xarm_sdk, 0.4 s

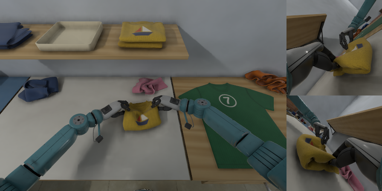R 524 -56 50, 25 62 -74, 27 69 67, 1, tips 14 34 125, 17 52 126, 2 49 127. L 502 82 52, 42 -52 -74, -46 58 -67, 2, tips 14 -38 125, 19 -54 126, 4 -54 126. Base. Head 0 50. Camera 130 0 604, 65 0 -76, 0 -100 0
right.set_servo_cartesian([524.4, -55.8, 50.5, 138.0, 0.0, 158.5])
right.set_gripper_position(10)
right.move_thumb(13.6, 34.2, 125.1)
right.move_index(16.7, 51.6, 125.7)
right.move_middle(1.6, 49.1, 126.6)
left.set_servo_cartesian([502.2, 82.4, 51.7, -138.0, 0.4, -141.3])
left.set_gripper_position(14)
left.move_thumb(14.0, -37.7, 125.2)
left.move_index(18.8, -54.1, 126.1)
left.move_middle(4.1, -54.4, 126.2)
base.move(0.0, 0.0, 0.0)
head.move(0.0, 49.7)

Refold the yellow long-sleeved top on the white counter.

right.set_servo_cartesian([525.0, -58.6, 32.7, 138.0, 0.0, 158.5])
right.set_gripper_position(0)
right.move_thumb(17.8, 59.0, 116.2)
right.move_index(19.7, 35.6, 119.3)
right.move_middle(4.4, 39.6, 121.4)
left.set_servo_cartesian([502.0, 84.7, 33.4, -138.4, 0.0, -140.8])
left.set_gripper_position(0)
left.move_thumb(17.8, -61.2, 116.3)
left.move_index(19.4, -38.1, 119.5)
left.move_middle(4.7, -46.5, 121.5)
head.move(-0.1, 49.5)
